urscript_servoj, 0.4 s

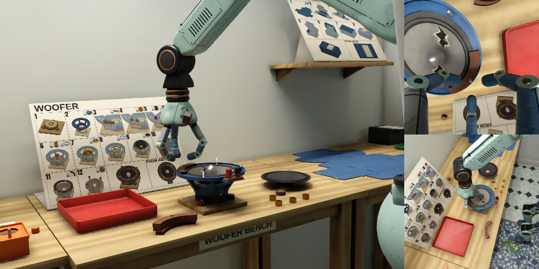R joints -20 41 83 -4 49 -19, 532 199 116, 0 0 -100, 75 66 0, 38, tips 0 -27 132, 23 13 132, -23 14 133. Torso joints 280. Base. Camera -349 746 321, 81 -57 -14, -58 -82 -3
servoj([-0.3489, 0.7218, 1.4402, -0.0646, 0.8576, -0.3385])
rq_move(187)
set_thumb([0.000, -0.027, 0.132])
set_index([0.023, 0.013, 0.132])
set_middle([-0.023, 0.014, 0.133])
set_torso([0.280])
set_base([0.000, 0.000, 0.0000])

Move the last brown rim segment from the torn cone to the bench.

servoj([-0.3471, 0.7622, 1.4417, -0.0671, 0.8141, -0.3358])
rq_move(188)
